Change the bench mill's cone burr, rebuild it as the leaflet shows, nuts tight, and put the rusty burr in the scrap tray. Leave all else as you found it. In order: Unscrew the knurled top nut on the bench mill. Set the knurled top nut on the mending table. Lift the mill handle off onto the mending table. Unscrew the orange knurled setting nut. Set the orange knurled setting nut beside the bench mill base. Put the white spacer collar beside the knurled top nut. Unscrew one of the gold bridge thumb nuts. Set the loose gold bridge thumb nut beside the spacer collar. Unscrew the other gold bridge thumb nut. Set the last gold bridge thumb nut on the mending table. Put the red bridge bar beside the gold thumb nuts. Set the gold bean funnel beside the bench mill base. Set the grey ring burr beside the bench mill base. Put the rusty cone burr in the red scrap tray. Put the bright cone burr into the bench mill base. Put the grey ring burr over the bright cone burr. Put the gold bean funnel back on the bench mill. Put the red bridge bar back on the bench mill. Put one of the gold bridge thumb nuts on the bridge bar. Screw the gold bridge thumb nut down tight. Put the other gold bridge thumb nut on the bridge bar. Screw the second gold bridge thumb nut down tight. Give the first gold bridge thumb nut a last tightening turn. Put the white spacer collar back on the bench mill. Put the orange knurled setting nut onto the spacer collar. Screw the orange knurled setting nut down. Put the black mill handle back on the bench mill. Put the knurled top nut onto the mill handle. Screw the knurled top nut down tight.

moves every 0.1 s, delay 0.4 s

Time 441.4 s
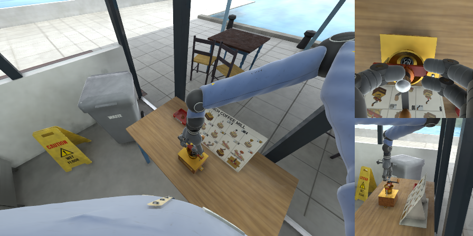C551 R521673336500600500430500572025t500476659i515524660m485523660e619544343

R495498486
R495500474
R485499474
R472499485
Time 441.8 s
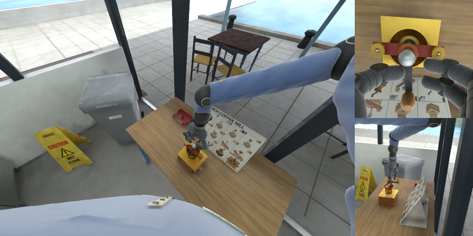C551 R525675345500600499430500572026t500475659i515524660m485523660e621545341

R471499498e477502511
R490499495t500504499e496499502
R514500489e519499491
R529498503e533496484
